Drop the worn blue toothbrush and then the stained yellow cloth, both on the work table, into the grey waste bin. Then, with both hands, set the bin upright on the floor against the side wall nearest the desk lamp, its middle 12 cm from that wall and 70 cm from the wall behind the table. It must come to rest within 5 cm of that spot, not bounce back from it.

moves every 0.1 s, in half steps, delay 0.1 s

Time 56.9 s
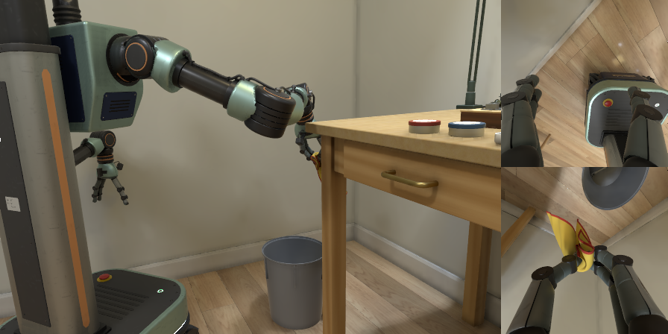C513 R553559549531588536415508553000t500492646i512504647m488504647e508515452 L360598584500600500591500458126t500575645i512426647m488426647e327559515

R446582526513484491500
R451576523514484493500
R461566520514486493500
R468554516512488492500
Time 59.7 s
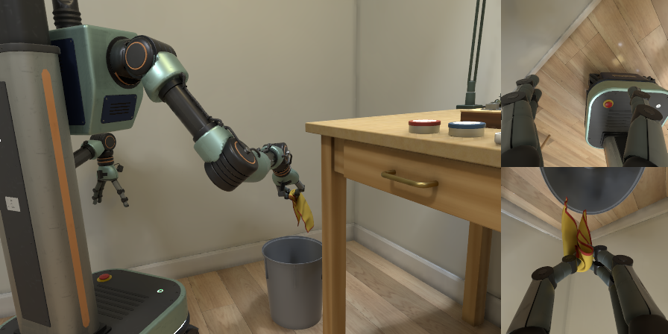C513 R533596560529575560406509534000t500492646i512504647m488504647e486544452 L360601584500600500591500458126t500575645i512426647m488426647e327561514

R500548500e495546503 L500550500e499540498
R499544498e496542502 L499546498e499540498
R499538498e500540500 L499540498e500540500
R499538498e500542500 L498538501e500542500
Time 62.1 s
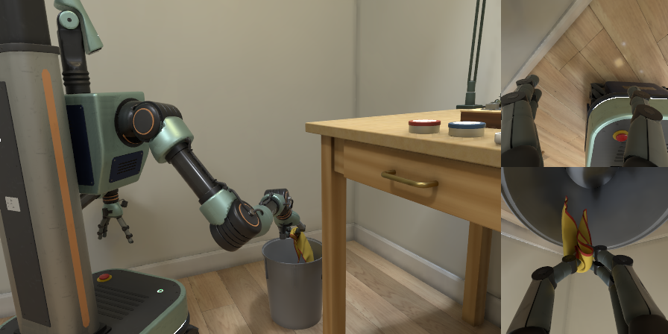C513 R533632560529575560406509534000t500492646i512504647m488504647e486580452 L360637584500600500591500458126t500575645i512426647m488426647e327598514

Rt500473500i500529500m500528500
Rt500467501i500529501m500528501
Ri500525500m500527500
Rt500489500i500512500m500514500
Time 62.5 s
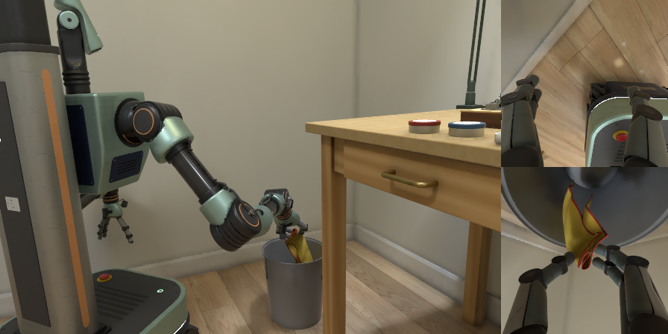C513 R533632560529575560406509534037t500471646i512526647m488524647e486580452 L360637584500600500591500458126t500575645i512426647m488426647e327598514

Rt500498500
Rm500502500
hold
hold
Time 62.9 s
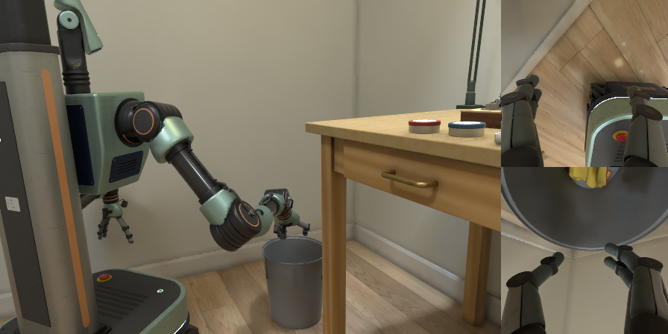C513 R533632560529575560406509534060t500461646i512538647m488538647e486580452 L360637584500600500591500458126t500575645i512426647m488426647e327598514

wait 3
R509498495t500507500i500493500m500493500
R519498488t500512500i500488500m500488500
R531500482499498498500t500512500i500488500m500488500
R542500476t500509498i500493498m500493498
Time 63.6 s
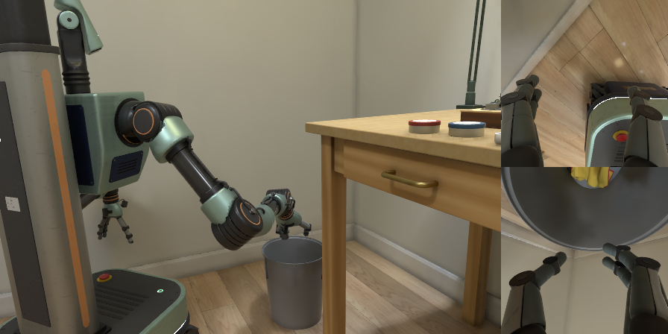C513 R535632558529575560406509534049t500467646i512532647m488533647e488578451 L360637584500600500591500458126t500575645i512426647m488426647e327598514

R552500471502498499500t500503500i500497500m500497500
R560502465502498499500t500509498i500493499m500493499
R559504465t500516495i500487497m500487497
R553506468499498498500t500498500i500501500m500501500
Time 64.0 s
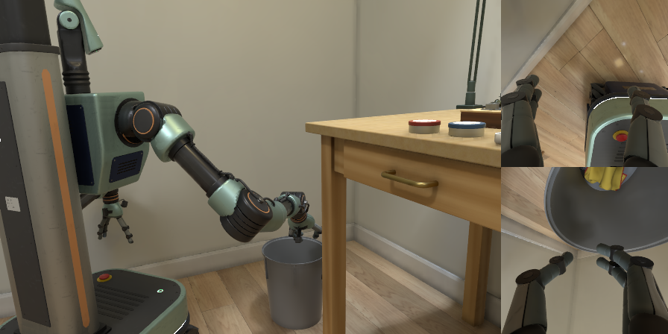C513 R547633552528574560406510532032t500476645i512524646m488525646e494572448 L360637584500600500591500458126t500575645i512426647m488426647e327598514

R545510475t500492502m500505501
R535512480i500507502
R519514488
R508512494
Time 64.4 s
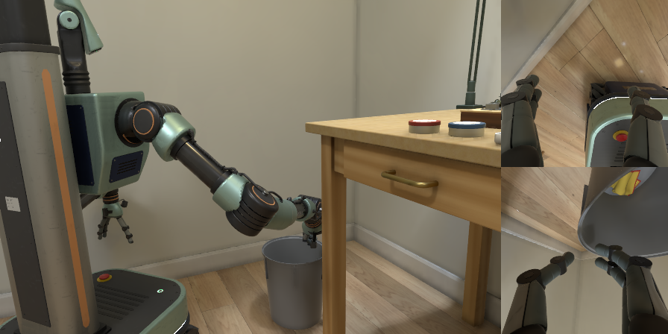C513 R557635547528574560406511531032t500475645i512524646m488524646e496569449 L360637584500600500591500458126t500575645i512426647m488426647e327598514

R502508499
R500500500
hold
hold
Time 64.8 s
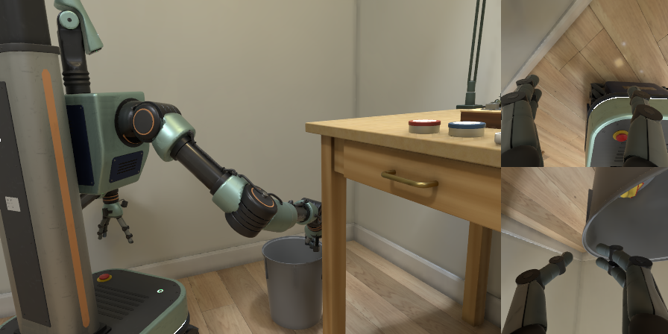C513 R558637546528575560406511531034t500474645i512525647m488525646e496570450 L360637584500600500591500458126t500575645i512426647m488426647e327598514

R501508502
R502522504
R504536507
R503542510501500497500
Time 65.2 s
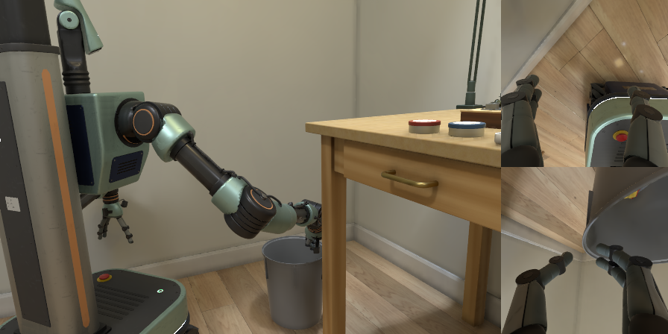C513 R558639546528575560406511531034t500474645i512525647m488525646e495572451 L360637584500600500591500458126t500575645i512426647m488426647e327598514

R504542512
R505538509
R503528505
R500518504
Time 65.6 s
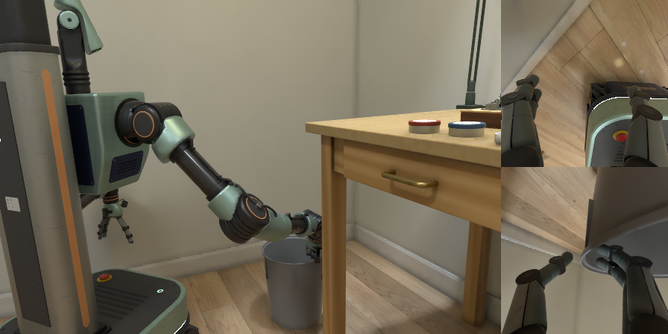C513 R559649548529574561406512531034t500474645i512525647m488525646e491578459 L360637584500600500591500458126t500575645i512426647m488426647e327598514

R499508503500500500500
hold
hold
hold
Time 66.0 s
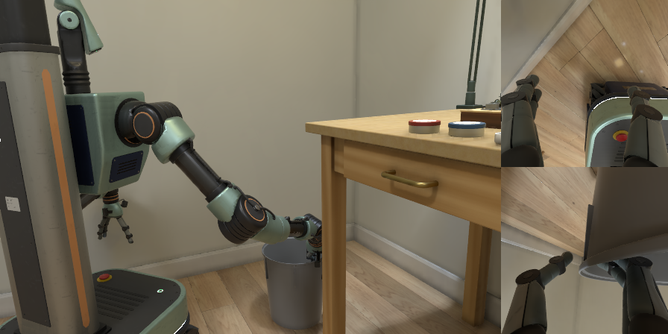C513 R559652549529574561406511531034t500474645i512525647m488525646e490579461 L360637584500600500591500458126t500575645i512426647m488426647e327598514

Rt500504500i500495500m500495500
hold
Rt500504500i500495500
Rt500504500i500495500m500495500
Rt500504500i500495500m500495500
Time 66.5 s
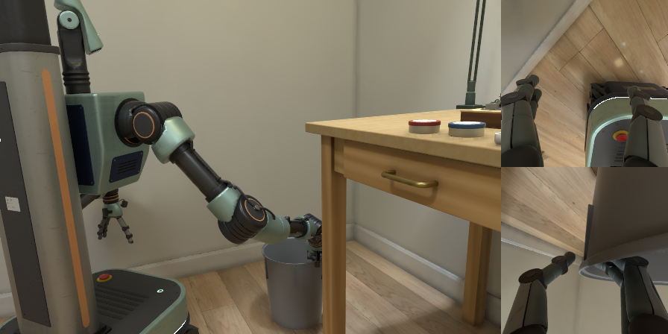C513 R559652549529574561406511531025t500478645i512520647m488520646e490579461 L360637584500600500591500458126t500575645i512426647m488426647e327598514

Rt500504500i500495500m500495500
Rt500504500i500495500m500495500
Rt500504500i500495500m500495500
Rt500504500i500495500m500495500
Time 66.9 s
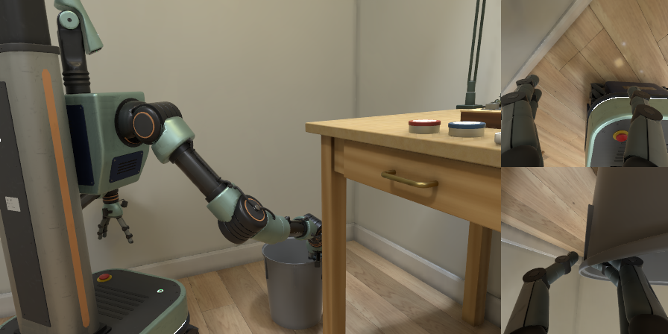C513 R559652549529574561406511531014t500483645i512514647m488514646e490579461 L360637584500600500591500458126t500575645i512426647m488426647e327598514

Rt500504500i500500499m500495500
Rt500504500i500500499m500495500
Rt500504500m500495500
Rt500504500m500495500
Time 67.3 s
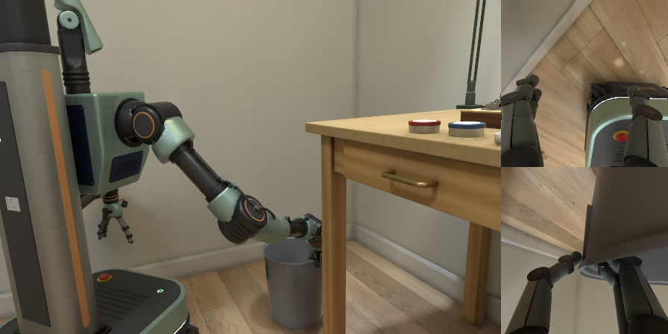C513 R559652549529574561406511531006t500488645i512513646m488509647e490579461 L360637584500600500591500458126t500575645i512426647m488426647e327598514

Rt500504500m500499500
Rt500504500
Rt500500499m500498499
Rt500511494i500491497m500488495
Rt500523486i500481492m500479489
Rt500530480i500476488m500473485
Rm500475485
Rm500475485
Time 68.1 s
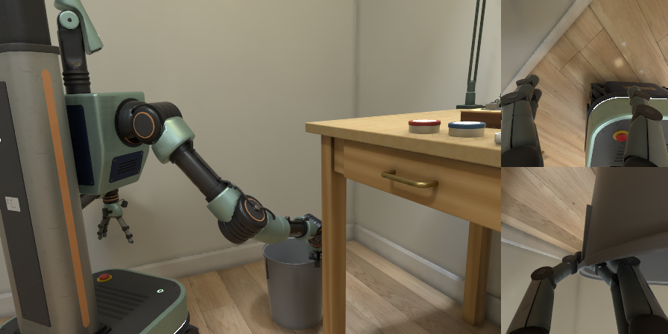C513 R559652549529574561406511531000t500493644i512510645m488505646e490579461 L360637584500600500591500458126t500575645i512426647m488426647e327598514

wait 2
R495496498 L509500500498500496500t500492500i500509500m500509500
R487496497500502500500 L521498501497498495500t500488500i500512500m500512500
R479498498500504500500 L533498499495498491500t500489500i500511500m500511500
R473498496499506498500 L541498497494498488500t500491500i500511500m500511500
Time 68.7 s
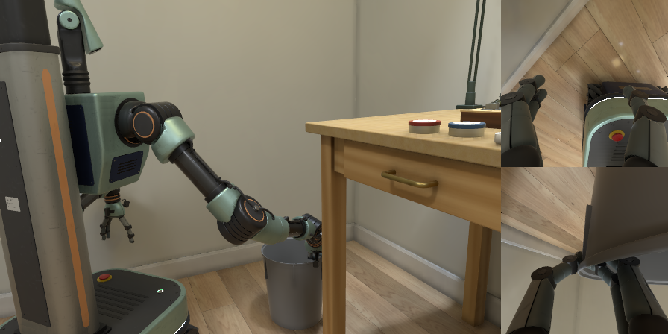C513 R558652549529574561406511531000t500493644i512510645m488505646e490580460 L362637584502600499591498458116t500568646i512434647m488434647e329598515

R467498497499508498500 L551500499492498484500t500493500i500511500m500511500
R460498496500508500500 L557504498490498480500t500494500i500511500m500511500
R453498497500510500500 L563506497488496477500t500494500i500509500m500509500
R451498496500510500500 L560508494487496475500t500494500i500504500m500504500
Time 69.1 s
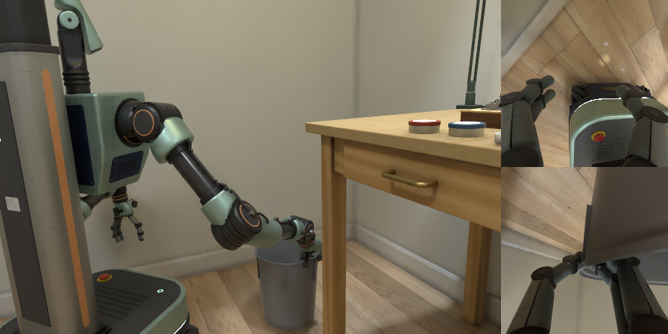C513 R550652548533574558408511537000t500493644i512510645m488505646e487581455 L375638583515598492590483461091t500557646i512449647m488449647e335598517

R449498497500510500500 L558512495488496472500t500493500i500503500m500503500
R447498498500510500500 L554514495487498471500t500499500i500504500m500504500
R450496499500510500500 L547514496488498472500t500488500i500514499m500514499
R448496500499512498500 L547514496488498472500t500497500i500500499m500500499
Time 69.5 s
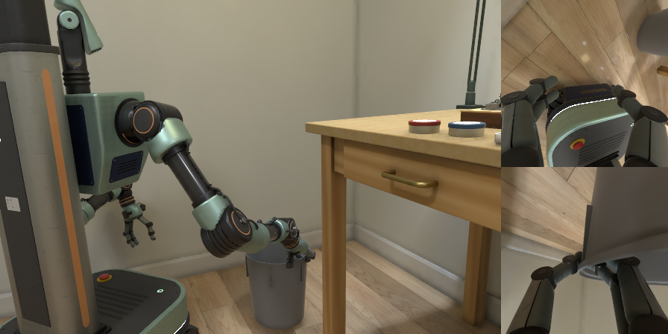C513 R539652547537574555411511545000t500493644i512510645m488505646e481583450 L388641582535592482586461465080t500551646i512454647m488454647e336598520

R449498501499512498500 L546514497486498473500t500489499i500505500m500505500
R450498503500510500500 L543514496486498473500t500503499i500493500m500493500
R452498502500510500500 L541514497488498472500
R450498503500510500500 L545512500488500472500i500495500m500495500
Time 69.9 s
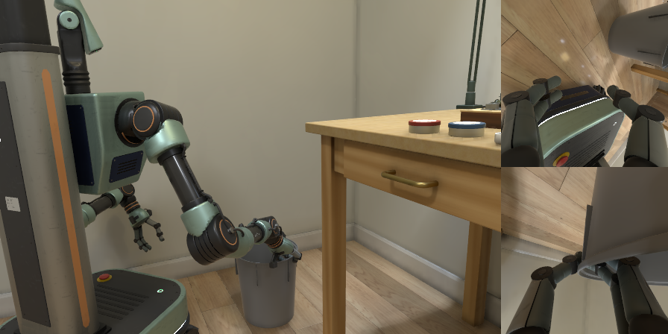C513 R530652547542574552415511551000t500493644i512510645m488505646e473586448 L397643581550583475578444471068t500543646i512458647m488458647e335599524

R450498503500510500500 L546510499488500472500
R449498506500512500500 L549508500488500472500
R449498506499512498500 L550506501486502473500
R449498506499510498500 L555502503486502473500
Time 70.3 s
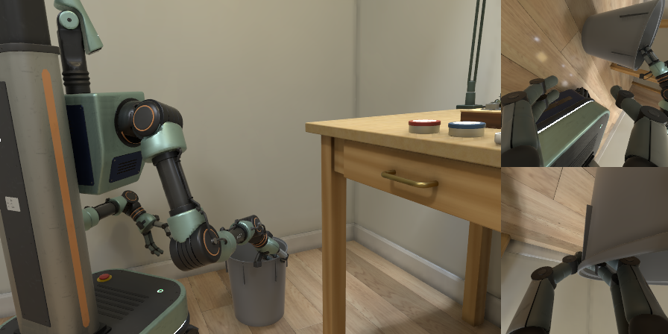C513 R518652548546574548420511559000t500493644i512510645m488505646e462591449 L410646581567566467563425478078t500548645i512453647m488453647e336599528

R450498508500510500500 L564496506486502473500
R451498509500510500500 L569490507487504475500
R453498509500510500500 L568484510489504479500
R455498509500510500500 L566480511491506482500
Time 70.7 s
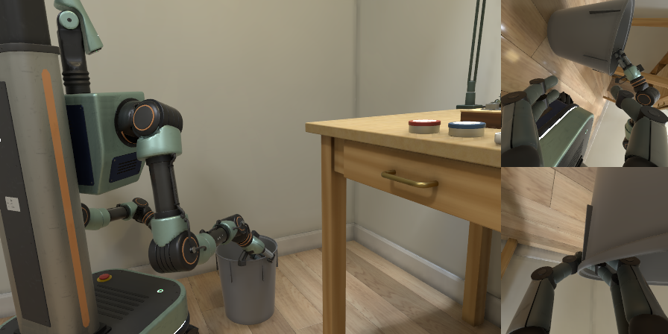C513 R507652550550574544425511566000t500493644i512510645m488505646e448595452 L424645582577548459547413485078t500548645i512453647m488453647e343597536

R458498510501508497500 L560478512494506488500
R462498508499508498500 L556474514494506492500
R468498507500508500500 L547478512495506496500
R472498507500506500500 L541480510499506498500
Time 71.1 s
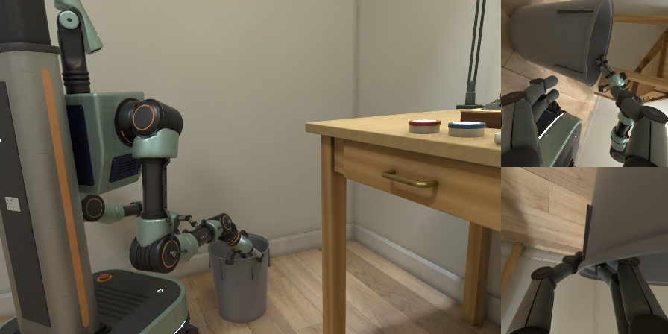C513 R498652552553574541430512571000t500493644i512510645m488505646e436596456 L437640585579539452538408488078t500548645i512453647m488453647e353593546

R478498505500504500500 L531486509500506500500
R482498505500504500500 L527488509499506503500
R486498503 L518496504499506503500
R490498503 L508502503
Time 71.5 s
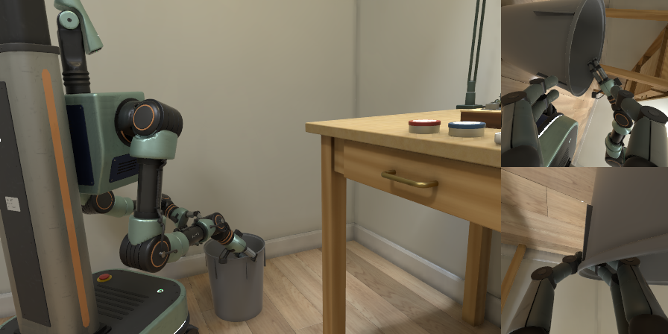C513 R494652553555574539432511573000t500493644i512510645m488505646e428596459 L444637587577539449538408487078t500548645i512453647m488453647e360589552

L501502502501502502500
hold
hold
L499500498
L501500497
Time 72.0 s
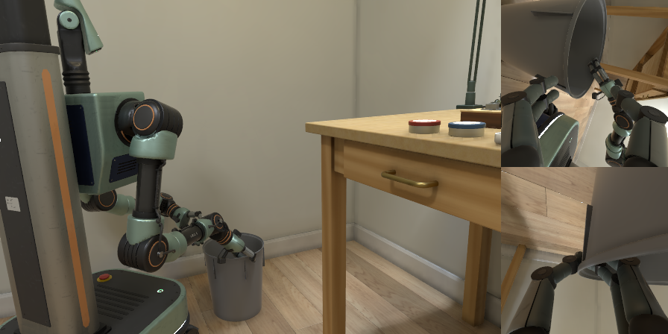C513 R493652553555574539433511573000t500493644i512510645m488505646e427596460 L445638587575540447539409487078t500548645i512453647m488453647e361588555

L504508498
L508516498
L512524496
L515532494
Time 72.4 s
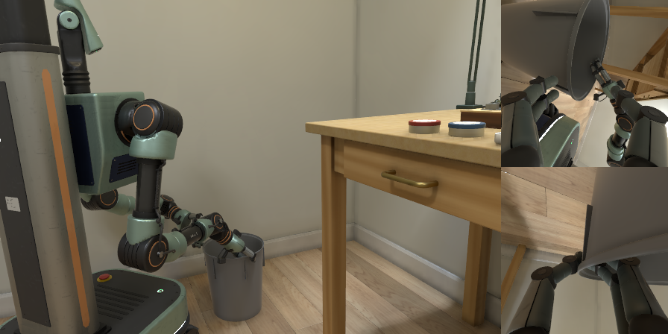C513 R493652553555574539433511573000t500493644i512510645m488505646e427596460 L446641586575539447539409487078t500548645i512453647m488453647e362587556

L515534494
L512530494
L508524494
Rt500528482i500477488 L504516495
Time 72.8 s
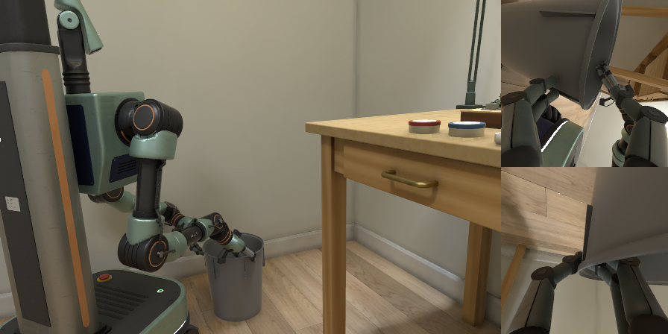C513 R493652553555574539433511573000t500493644i512510645m488505646e427596460 L449648585575539447538409487078t500548645i512453647m488453647e365582562

L504508498
L502504499
hold
L499500498
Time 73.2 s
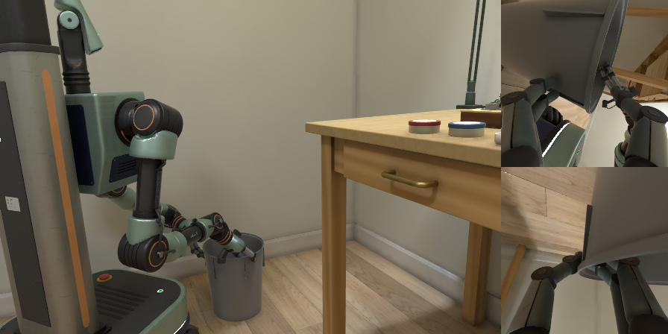C513 R493652553555574539433511573000t500493644i512510645m488505646e427596460 L450650585575539447538409487078t500548645i512453647m488453647e367579566

hold
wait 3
L499496498
hold
L499496498
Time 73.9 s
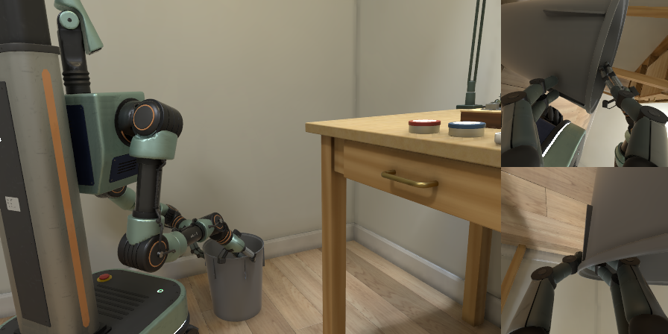C513 R493652553555574539433511573000t500493644i512510645m488505646e427596460 L450650585575540447539409487078t500548645i512453647m488453647e367579566

hold
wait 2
Lt500494500i500505500m500505500
hold
Li500505500m500505500
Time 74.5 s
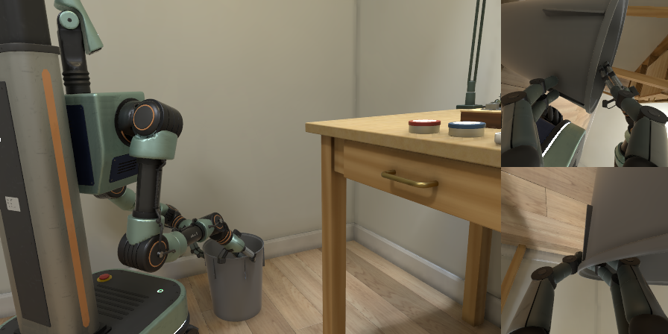C513 R493652553555574539433511573000t500493644i512510645m488505646e427596460 L450650585575540447539409487078t500548645i512453647m488453647e367579565

Lt500495500i500505500m500505500
Lt500495500i500505500m500505500
Lt500495500i500505500m500505500
Lt500495500i500505500m500505500
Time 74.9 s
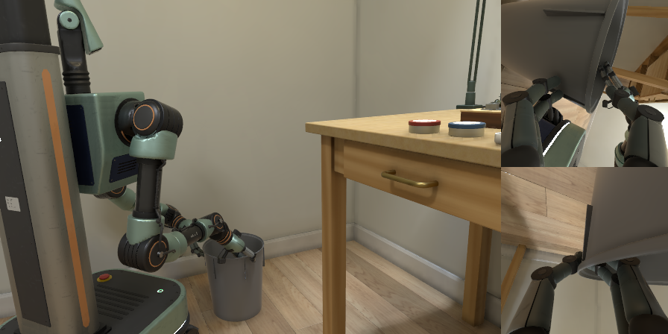C513 R493652553555574539433511573000t500493644i512510645m488505646e427596460 L450650585575540447539409487064t500540645i512458647m488460647e367579565

Lt500495500i500505500m500505500
Lt500495500m500505500
Lt500495500i500501500m500505500
Lt500495500i500500499m500505500
